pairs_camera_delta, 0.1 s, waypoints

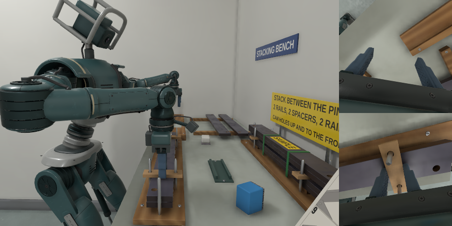R -19 163 625, 1 98 17, -4 17 -98, 31. L 31 -51 1542, 0 99 16, 78 -10 62, 86. Base. Camera 335, -1 -99 -16

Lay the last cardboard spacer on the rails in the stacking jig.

R: rotation rx=-0.5 ry=+0.0 rz=-0.4 grip=+12 | L: position x=+0 y=+0 z=+0 | base forward=+0 left=+0 turn_left=+0.0
